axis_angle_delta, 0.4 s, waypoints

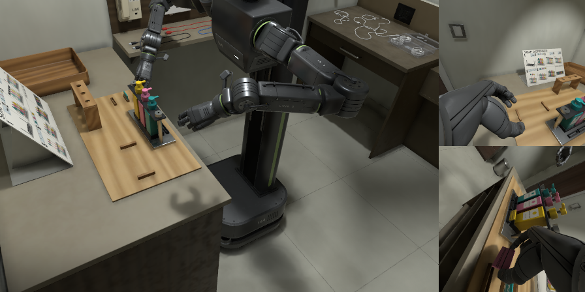R 409 -213 861, 37 -14 -92, 36 93 0, 26, tips 13 13 105, 13 65 106, 5 38 54, -9 35 48, -18 34 44. L 440 296 1060, 0 -65 -76, -100 -1 0, 36, tips 12 -15 104, 20 -63 106, 5 -63 106, -9 -34 56, -18 -33 50. Base. Camera 818 1045 1698, -41 -63 -66, -86 51 4

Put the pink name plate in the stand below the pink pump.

right position: 0.3 -1.1 0.0; rotation: 0.32 0.58 -0.75 23.1; gripper: 1.1; thumb: 0.0 0.8 -0.1; index: 0.1 -0.8 -0.1; middle: 0.0 0.0 0.0; ring: 0.0 0.0 0.0; little: 0.1 -0.1 0.1
left position: 0.0 0.0 0.0; thumb: 0.0 0.1 0.1; middle: 0.0 -0.1 0.0; little: 0.0 0.0 0.0
base: 0.0 0.0 0.0
